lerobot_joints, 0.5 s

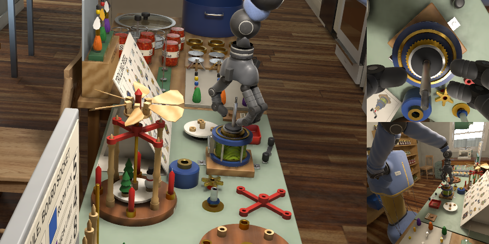R joints 124 12 -109 107 -69 28 42, 660 92 144, 1 0 -100, -80 60 -1, 48, tips 0 -36 159, 15 35 161, -15 35 161. Torso joints 504. Base. Camera 643 1600 807, 9 -91 -41, -99 -13 7
{"j1.pos": 124.3, "j2.pos": 11.6, "j3.pos": -109.5, "j4.pos": 107.3, "j5.pos": -68.6, "j6.pos": 27.7, "j7.pos": 41.8, "grip.pos": 32, "thumb_x.pos": 0.0, "thumb_y.pos": -36.1, "thumb_z.pos": 158.9, "index_x.pos": 15.2, "index_y.pos": 34.9, "index_z.pos": 160.7, "middle_x.pos": -15.2, "middle_y.pos": 34.6, "middle_z.pos": 160.6, "t1.pos": 504.0, "forward.pos": 0.0, "left.pos": 0.0, "turn_left.pos": 0.0}

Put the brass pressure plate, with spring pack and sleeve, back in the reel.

{"j1.pos": 126.0, "j2.pos": 3.7, "j3.pos": -112.2, "j4.pos": 101.0, "j5.pos": -63.7, "j6.pos": 30.9, "j7.pos": 7.8, "grip.pos": 32, "thumb_x.pos": 0.0, "thumb_y.pos": -36.4, "thumb_z.pos": 159.0, "index_x.pos": 15.2, "index_y.pos": 35.1, "index_z.pos": 160.5, "middle_x.pos": -15.2, "middle_y.pos": 34.8, "middle_z.pos": 160.4, "t1.pos": 504.5, "forward.pos": -0.1, "left.pos": -0.1, "turn_left.pos": 0.0}
